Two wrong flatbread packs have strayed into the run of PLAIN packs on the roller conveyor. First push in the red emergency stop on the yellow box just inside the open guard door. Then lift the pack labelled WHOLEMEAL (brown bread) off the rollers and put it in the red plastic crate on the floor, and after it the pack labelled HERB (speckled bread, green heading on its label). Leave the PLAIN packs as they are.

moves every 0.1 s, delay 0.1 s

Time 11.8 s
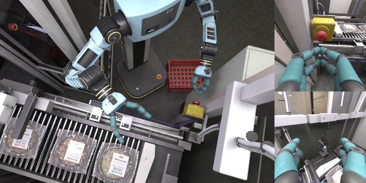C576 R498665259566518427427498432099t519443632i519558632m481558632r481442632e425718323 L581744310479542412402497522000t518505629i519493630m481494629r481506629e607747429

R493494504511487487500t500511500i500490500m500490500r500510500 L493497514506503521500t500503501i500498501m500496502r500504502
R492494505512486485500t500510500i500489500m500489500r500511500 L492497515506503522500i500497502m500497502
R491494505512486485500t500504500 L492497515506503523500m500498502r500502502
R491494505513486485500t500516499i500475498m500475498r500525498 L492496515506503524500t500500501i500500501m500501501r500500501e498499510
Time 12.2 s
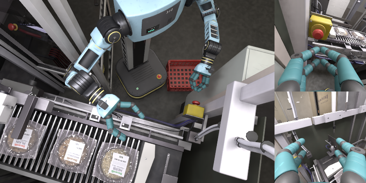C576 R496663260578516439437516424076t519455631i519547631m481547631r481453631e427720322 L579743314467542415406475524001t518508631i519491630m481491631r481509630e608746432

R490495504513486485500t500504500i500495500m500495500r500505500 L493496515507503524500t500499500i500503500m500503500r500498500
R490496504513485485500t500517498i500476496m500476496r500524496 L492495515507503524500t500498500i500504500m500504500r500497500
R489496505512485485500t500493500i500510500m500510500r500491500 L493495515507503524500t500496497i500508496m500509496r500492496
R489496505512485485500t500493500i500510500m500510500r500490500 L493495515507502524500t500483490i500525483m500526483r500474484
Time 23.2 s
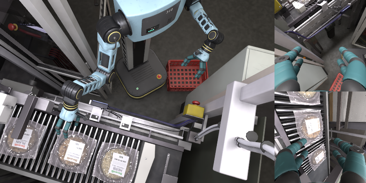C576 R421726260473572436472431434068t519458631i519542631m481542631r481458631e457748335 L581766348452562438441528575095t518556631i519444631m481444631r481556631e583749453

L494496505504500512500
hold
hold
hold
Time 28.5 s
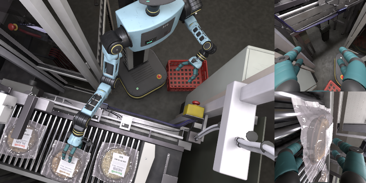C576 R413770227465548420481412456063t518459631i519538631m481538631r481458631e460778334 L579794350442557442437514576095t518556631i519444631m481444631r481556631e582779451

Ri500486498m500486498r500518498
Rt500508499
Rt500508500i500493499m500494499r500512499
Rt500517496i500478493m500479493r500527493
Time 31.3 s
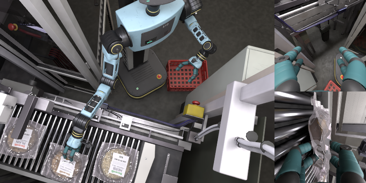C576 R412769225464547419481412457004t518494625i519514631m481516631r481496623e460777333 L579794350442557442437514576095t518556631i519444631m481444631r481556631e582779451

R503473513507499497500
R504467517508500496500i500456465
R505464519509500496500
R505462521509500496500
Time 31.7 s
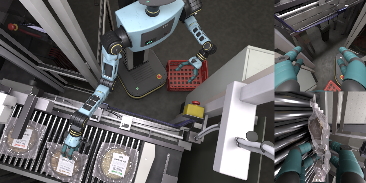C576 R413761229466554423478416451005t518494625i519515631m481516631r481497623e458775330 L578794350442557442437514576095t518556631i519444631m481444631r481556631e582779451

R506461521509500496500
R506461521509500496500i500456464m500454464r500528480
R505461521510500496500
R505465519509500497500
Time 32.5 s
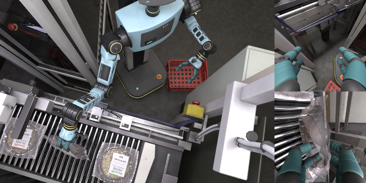C576 R416741240471569433473427437001t518497623i519514631m481515632r481499623e453764318 L578794350442557442437514576095t518556631i519444631m481444631r481556631e582779451

Rt501516492
hold
hold
Rm500455463r500528480
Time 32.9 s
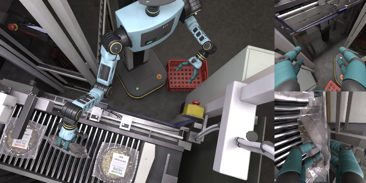C576 R416741240471569434472428437001t518497624i519514631m481515632r481498623e452764318 L578794350442557442437514576095t518556631i519444631m481444631r481556631e582779451

Rt501517491i500455464
R501498502500500500500
hold
Rt501518490m500454462r500529478
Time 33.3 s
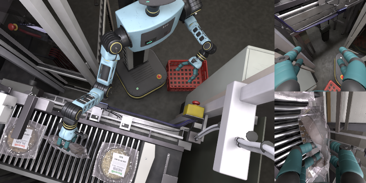C576 R416741240471569434472428437002t517496624i519514632m481515632r481498624e452764318 L578794350442557442437514576095t518556631i519444631m481444631r481556631e582779451

Ri500455463
hold
hold
hold
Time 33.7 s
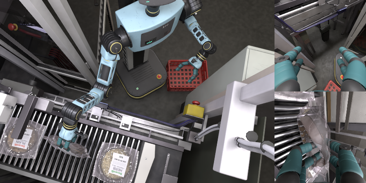C576 R416741240471569434472428436001t517497624i519514632m481514632r481498624e452764318 L578794350442557442437514576095t518556631i519444631m481444631r481556631e582779451

hold
hold
Rr500530477
hold
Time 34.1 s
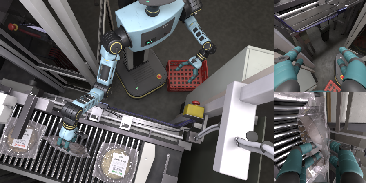C576 R416741240471569434472428436000t517497624i519513632m481514632r481497624e452764318 L578794350442557442437514576095t518556631i519444631m481444631r481556631e582779451

R503497502499498500500
R507497502498493500500
R513496503498488501500
R519495503497483501500
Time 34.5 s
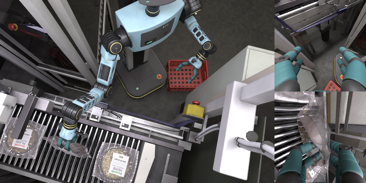C576 R417740240473569432475427436000t517497624i519513632m481514632r481497625e452764318 L578794350442557442437514576095t518556631i519444631m481444631r481556631e582779451

R523494504497480502500
R526493504497477502500
R527493505497476503500
R529493504497476503500
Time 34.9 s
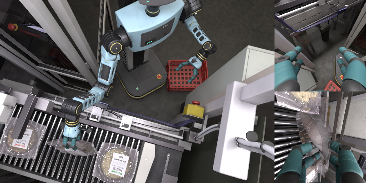C576 R425739241488566426492425434000t517497624i519513632m481514632r481497625e453765319 L578794350442557442437514576095t518556631i519444631m481444631r481556631e582779451

R530492504498476503500
R531491503498476503500
R532491503499476503500
R535491502498475503500
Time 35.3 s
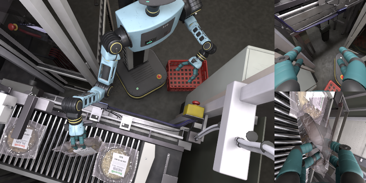C576 R435737242505564423512424437000t517497624i519513632m481514632r481497625e454766319 L578794350442557442437514576095t518556631i519444631m481444631r481556631e582779451

R537491502499475502500e493496498
R540490502498475502500e484495501
R542490503498476502500e477494503
R546489504498476502500e476493504
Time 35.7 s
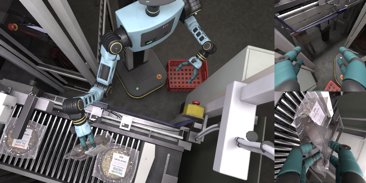C576 R448734242524564427532423444000t517497624i519513632m481514632r481497625e452764318 L578794350442557442437514576095t518556631i519444631m481444631r481556631e582779451

R551488507498476501500e475490503
R556487511499476500500e474488504
R560488516499477498500e472486504
R563489521500478497500e473485504
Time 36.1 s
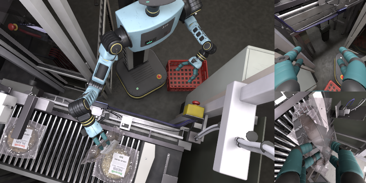C576 R465731244541563434547424456000t517498624i519513632m481514632r481497625e444762320 L578794350442557442437514576095t518556631i519444631m481444631r481556631e582779451

R563491527501480496500e483488501
R561492532502482496500e490491499
R559494538504484496500e494493499
R556496542505485496500e499496497
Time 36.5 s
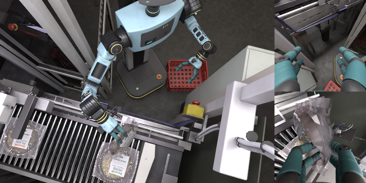C576 R485729252555563446554423465000t517498624i519513632m481514632r481497625e437757320 L578794350442557442437514576095t518556631i519444631m481444631r481556631e582779451

R553498546506485496500e503498496
R549499550508486496500e499496497
R546500553510486496500e499495497
R543501556511487497500
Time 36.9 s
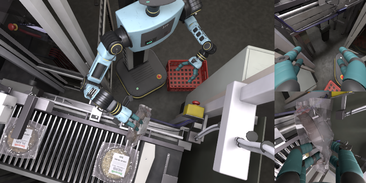C576 R503729267565565460557424468000t517498624i519513632m481514632r481497625e436756319 L579794350442557442437514576095t518556631i519444631m481444631r481556631e582779451

R541504557513488497500
R540508557515489498500
R538515556517491500500e508500494
R536523554518492502500e501497496
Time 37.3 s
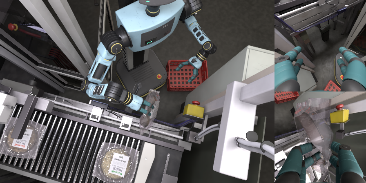C576 R517731286570568478559428465000t517498624i519513632m481514632r481497625e438755318 L579794350442557442437514576095t518556631i519444631m481444631r481556631e582779451

R533532550519494504500e501501499
R529541543520496505500
R526549537520498507500
R523556531518501509500
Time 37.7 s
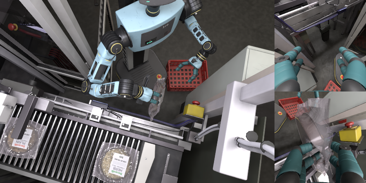C576 R527742301567574497565439455000t517498624i519513632m481514632r481497625e439755317 L579794350442557442437514576095t518556631i519444631m481444631r481556631e582779451

R520560526517503510500
R518562522515504510500
R516564519514506510500
R516565517513507509500
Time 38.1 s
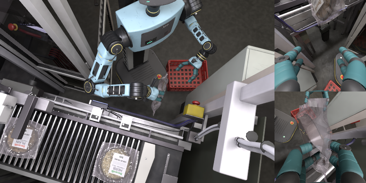C576 R534763310558580511570457443000t517497624i519514632m481514632r481497625e441760320 L579794350442557442437514576095t518556631i519444631m481444631r481556631e582779451

R516565516512508509500
R517565515512508508500
R517562515511508508500
R517558514510508507500e516520517
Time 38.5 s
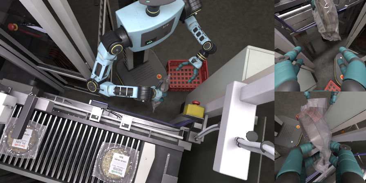C576 R539784315551584518569473432000t517497624i519514632m481514632r481497625e443766325 L579794350442557442437514576095t518556631i519444631m481444631r481556631e582779451

R515550513508508506500
R512539510506507505500
R508526507504505503500
R504514504
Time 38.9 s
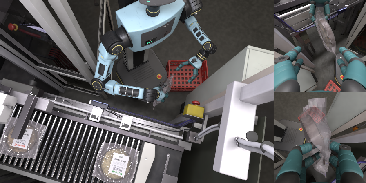C576 R544801319547586522565484425001t517497624i519514632m481514632r481497625e448772330 L579794350442557442437514576095t518556631i519444631m481444631r481556631e582779451

hold
hold
hold
hold
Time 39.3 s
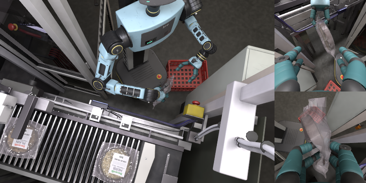C576 R545803319546586522563486424001t517497624i519514632m481514632r481497625e449773331 L579794350442557442437514576095t518556631i519444631m481444631r481556631e582779451

hold
R500498501501500500500
R500498500
R499498499
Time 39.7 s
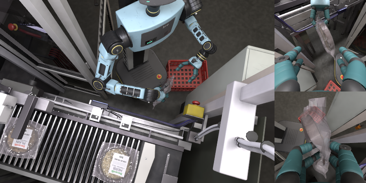C576 R545803319546586523563486424001t517497624i519514632m481514632r481497625e449773331 L579794350442557442437514576095t518556631i519444631m481444631r481556631e582779451

R499499499
R499499500
hold
Ri500454462r500531476
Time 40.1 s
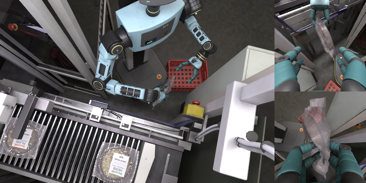C576 R545803319546586523563486424002t517497625i519514632m481515632r481497625e449773331 L579794350442557442437514576095t518556631i519444631m481444631r481556631e582779451

hold
hold
hold
hold
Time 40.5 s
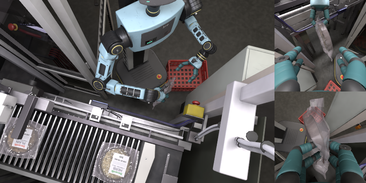C576 R545803319546586523563486424002t517496625i519514632m481515632r481497625e449773331 L579794350442557442437514576095t518556631i519444631m481444631r481556631e582779451

hold
hold
hold
hold
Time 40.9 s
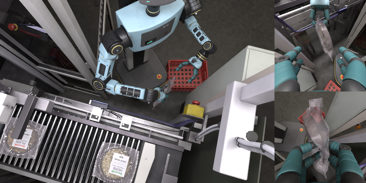C576 R545803319546586523563486424002t517496625i519514632m481515632r481497625e449773331 L579794350442557442437514576095t518556631i519444631m481444631r481556631e582779451

hold
Rt502519489
Rr500532475
hold
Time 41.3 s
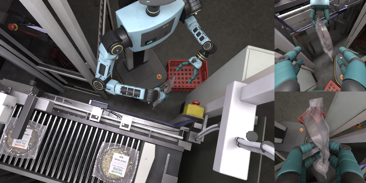C576 R545803319546586523563486424002t517497625i519514632m481515632r481497625e449773331 L579794350442557442437514576095t518556631i519444631m481444631r481556631e582779451

Rm500454462
hold
hold
hold
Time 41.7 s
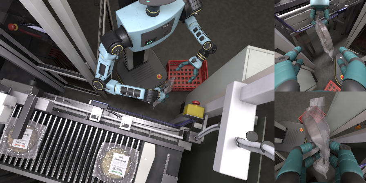C576 R545803319546586523563486424001t518497625i519514632m481514632r481497625e449773331 L579794350442557442437514576095t518556631i519444631m481444631r481556631e582779451

hold
hold
Rt501519488 L491506497t500498500i500502500m500502500r500498500
L482513493t500496500i500505500m500505500r500495500
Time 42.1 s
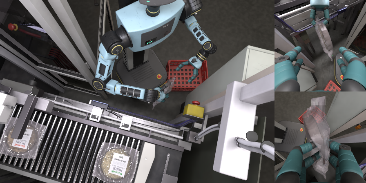C576 R545803319546586523563486424001t518497625i519514632m481514632r481497625e449773331 L579794350442557442437514576095t518556631i519444631m481444631r481556631e582779451

L473521488500500501500t500496500
L468525485t500496500i500505500m500505500r500495500
L466527482t500496500i500505500m500505500r500495500
L466527479t500496500i500505500m500505500r500495500
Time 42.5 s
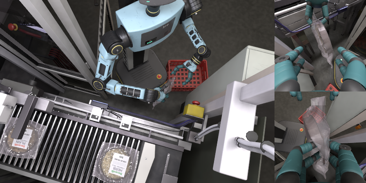C576 R545803319546586523563486424001t518497625i519514632m481514632r481497625e449773331 L570801345442556442437513576086t518551631i519449631m481449631r481551631e579780450

L468526478t500496500i500505500m500505500r500495500
L472525479t500496500i500505500m500505500r500495500
L477520482t500496500i500505500m500505500r500495500e485505485
L483515486t500496500i500505500m500505500r500495500e488503488
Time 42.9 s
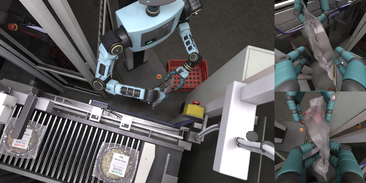C576 R545803319546586523563486424002t518496625i519514632m481515632r481497625e449773331 L560810338441557442437513577075t518546631i519455631m481454631r481546631e574782445

Ri500453461 L489509492t500496500i500505500m500505500r500495500e491502493
Lt500496500i500505500m500505500r500495500e496501497
Lt500495500i500505500m500505500r500495500
Rm500452461 Lt500495500i500505500m500505500r500495500
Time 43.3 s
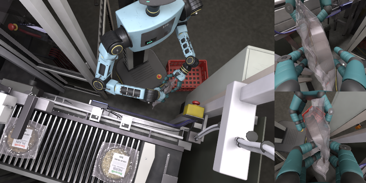C576 R545803319546586523563486424003t517496625i519515632m481516633r481497625e449773331 L557813335442557442437513576065t518542631i519460631m481460631r481542631e571783442

Lt500495500i500505500m500505500r500495500
Lt500495500i500505500m500505500r500495500
Lt500495500i500505500m500505500r500495500
Lt500495500i500505500m500505500r500495500
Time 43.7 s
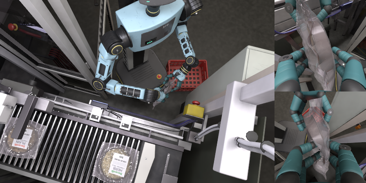C576 R545803319546586523563486424002t517496625i519514632m481515633r481497625e449773331 L557813335442557442437513576055t518536631i519464631m481465631r481538631e571783442

Lt500495500i500505500m500505500r500495500
Lt500495500i500505500m500505500r500495500
Lt500495500i500505500m500505500r500495500
Lt500495500i500505500m500505500r500495500
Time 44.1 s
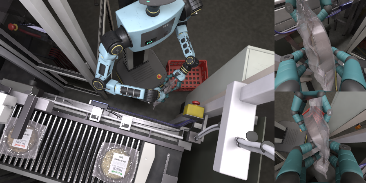C576 R545803319546586523563486424002t517496625i519514632m481515632r481497625e449773331 L557813335442557442437513576047t518530631i519467631m481470631r481536631e571783442

Lt500494500m500505500r500501500
Lt500494500i500505500m500505500r500501500
Lt500494500m500505500
Lt500494500m500505500
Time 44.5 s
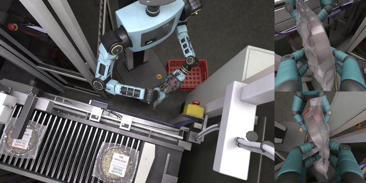C576 R545803319546586523563486424002t517496625i519514632m481515632r481497625e449773331 L557813335442557442437513576042t518526632i519467632m481475631r481537631e571783442

Lt500493499i500501499m500506500r500500499
Lt500498499m500506500
Lm500507499
Li500500499m500507499
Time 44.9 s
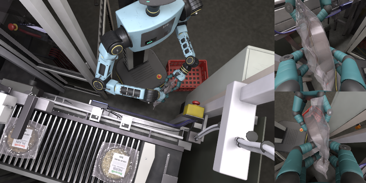C576 R545803319546586523563486424002t517496625i519514632m481515633r481497625e449773331 L557813335442557442437513576043t518524632i519465631m481477632r481538631e571783442

Lm500508499r500499501
Lt500498500
Lm500508499r500499500
Lt500489497i500515498m500516494r500484498
Lt500476490i500535489m500534482r500463490
